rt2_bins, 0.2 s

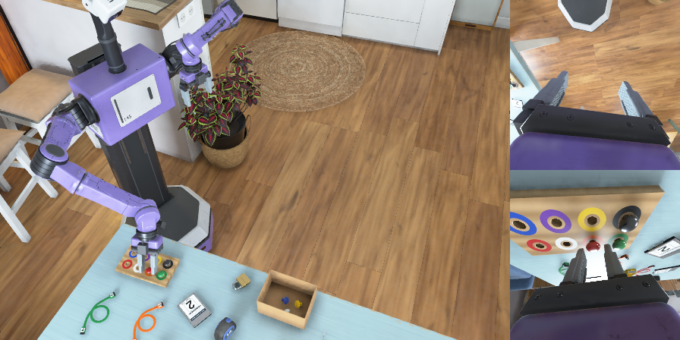R 592 -363 43, 28 -42 -87, 83 56 0, 34. L 326 151 344, 0 0 -100, 0 100 0, 94. Base. Camera 1441 -606 1375, -50 45 -74, 71 70 -5

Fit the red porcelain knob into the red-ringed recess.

0 127 128 126 128 128 128 162 128 128 128 128 128 128 0 128 128 128
